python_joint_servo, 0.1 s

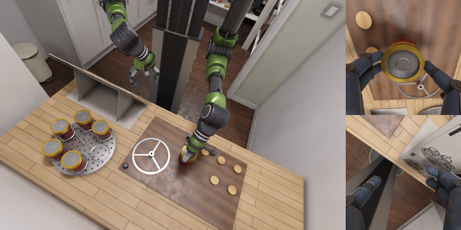R joints -33 -33 136 40 -99 99, 185 -70 230, 0 0 -100, 53 -85 0, 77, tips 0 -48 146, 12 46 147, -12 46 147. L joints 6 -17 108 20 -57 147, 416 225 127, 0 1 -100, 93 -36 -1, 65, tips 0 42 145, 12 -40 146, -12 -41 146. Torso joints 807. Base. Camera 703 122 800, -56 -2 -83, -26 95 15
right.servo_j([-0.578, -0.577, 2.372, 0.705, -1.733, 1.732])
right.gripper.move(0.077)
right.move_thumb(0.000, -0.048, 0.146)
right.move_index(0.012, 0.046, 0.147)
right.move_middle(-0.012, 0.046, 0.147)
left.servo_j([0.101, -0.293, 1.891, 0.341, -0.987, 2.574])
left.gripper.move(0.065)
left.move_thumb(0.000, 0.042, 0.145)
left.move_index(0.012, -0.040, 0.146)
left.move_middle(-0.012, -0.041, 0.146)
torso.move(0.807)
base.move(0.000, 0.000, 0.000)

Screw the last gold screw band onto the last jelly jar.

left.servo_j([-0.044, -0.363, 1.919, 0.143, -0.874, 2.913])
left.gripper.move(0.050)
left.move_thumb(0.000, 0.029, 0.143)
left.move_index(0.012, -0.030, 0.145)
left.move_middle(-0.012, -0.029, 0.145)
